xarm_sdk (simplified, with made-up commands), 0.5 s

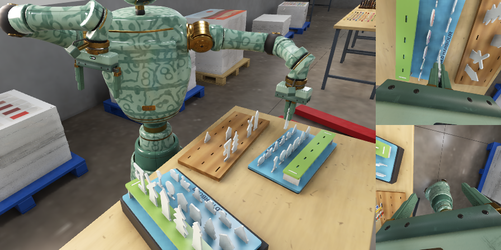R 438 -105 312, 2 -16 -99, -28 -95 15, 110. L 363 543 145, 0 -2 -100, -68 -74 1, 3. Base. Camera 1195 155 627, -86 1 -52, 3 100 -3
right.set_servo_cartesian([437.9, -105.3, 311.9, 171.4, -3.9, -16.1])
right.set_gripper_position(850)
left.set_servo_cartesian([363.4, 542.6, 144.9, 179.3, -0.6, -42.7])
left.set_gripper_position(26)
base.move(0.0, 0.0, 0.0)

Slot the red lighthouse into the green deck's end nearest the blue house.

right.set_servo_cartesian([438.0, -105.4, 312.1, 171.4, -3.9, -16.1])
left.set_servo_cartesian([377.7, 659.6, 137.7, 179.9, -0.1, -45.3])
left.set_gripper_position(1)
base.move(0.0, 0.1, 0.0)
